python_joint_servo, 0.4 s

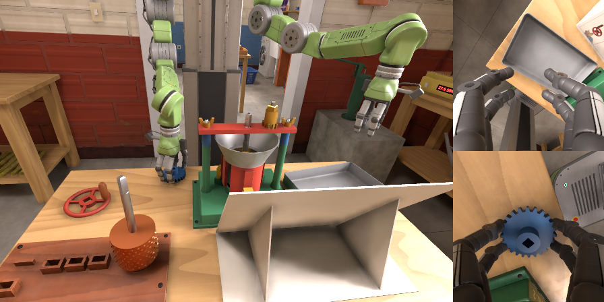R joints -6 -24 39 67 149 99 0, 386 -164 18, -1 0 -100, -91 42 0, 63, tips 19 -40 146, 18 39 146, -18 39 146, -18 -40 146. L joints 31 -5 68 41 133 130 -127, 472 432 221, 0 0 -100, 65 -76 0, 43, tips 18 30 147, 18 -29 146, -18 -29 146, -18 29 147. Torso joints 796. Base. Camera 1051 -90 490, -85 14 -50, 13 99 5
right.servo_j([-0.111, -0.421, 0.685, 1.175, 2.607, 1.734, 0.008])
right.gripper.move(0.063)
right.move_thumb(0.019, -0.040, 0.146)
right.move_index(0.018, 0.039, 0.146)
right.move_middle(-0.018, 0.039, 0.146)
right.move_ring(-0.018, -0.040, 0.146)
left.servo_j([0.540, -0.092, 1.183, 0.710, 2.324, 2.263, -2.223])
left.gripper.move(0.043)
left.move_thumb(0.018, 0.030, 0.147)
left.move_index(0.018, -0.029, 0.146)
left.move_middle(-0.018, -0.029, 0.146)
left.move_ring(-0.018, 0.029, 0.147)
torso.move(0.796)
base.move(0.000, 0.000, 0.000)

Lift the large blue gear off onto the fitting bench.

right.servo_j([-0.112, -0.419, 0.680, 1.172, 2.611, 1.723, 0.012])
right.gripper.move(0.048)
right.move_thumb(0.018, -0.016, 0.141)
right.move_index(0.018, 0.005, 0.137)
right.move_middle(-0.018, 0.004, 0.137)
right.move_ring(-0.018, -0.005, 0.137)
left.gripper.move(0.042)
left.move_thumb(0.018, 0.029, 0.147)
